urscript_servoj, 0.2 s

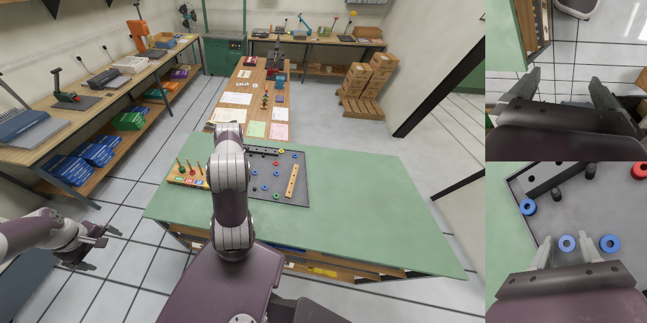R joints 61 33 56 73 -122 22 -29, 230 -639 30, -4 -58 -81, -100 7 0, 48. L joints -25 36 -8 108 0 44 31, 435 12 212, 0 0 -100, -11 99 0, 94. Torso joints 751. Base. Head -65 50. Camera -25 -73 803, 27 -58 -77, -90 -43 0
servoj([1.0625, 0.5673, 0.9776, 1.2658, -2.1235, 0.3847, -0.4983]) # right
rq_move(125) # right
servoj([-0.4348, 0.6294, -0.1399, 1.8823, 0.0065, 0.7679, 0.5440]) # left
rq_move(0) # left
set_torso([0.751])
set_base([0.000, 0.000, 0.0000])
set_head([-1.1306, 0.8734])

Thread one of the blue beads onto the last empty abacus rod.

servoj([1.0617, 0.5743, 0.9877, 1.2516, -2.1355, 0.3867, -0.4862]) # right
servoj([-0.4344, 0.6288, -0.1397, 1.8832, 0.0065, 0.7675, 0.5437]) # left
set_base([0.000, 0.000, -0.0002])
